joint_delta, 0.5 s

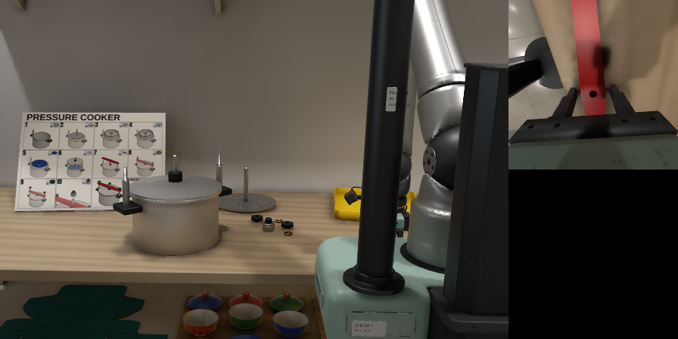R joints -6 36 -1 141 7 2 -87, 346 32 12, 0 0 -100, 100 -8 0, 58. Torso joints 580. Base. Camera -830 323 498, 97 1 -23, 1 -100 2

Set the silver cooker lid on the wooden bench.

R441430474498522573549491 B500500500
